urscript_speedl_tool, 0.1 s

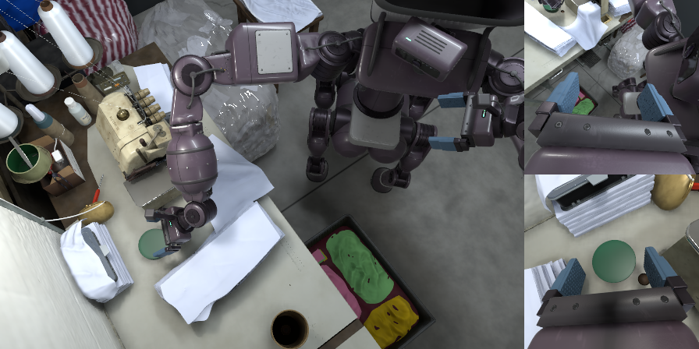R -316 1086 255, -79 57 -24, -29 1 96, 94. L 375 749 426, -78 55 30, 32 -6 95, 94. Camera 1156, -2 93 38, 100 2 0

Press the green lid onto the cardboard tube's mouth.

speedl(in_tool([-0.079, -0.003, 0.081, 0.00, 0.00, 0.00]), a=5) # right
rq_move(0) # right
speedl(in_tool([0.000, 0.000, 0.000, 0.00, 0.00, 0.00]), a=5) # left
rq_move(0) # left
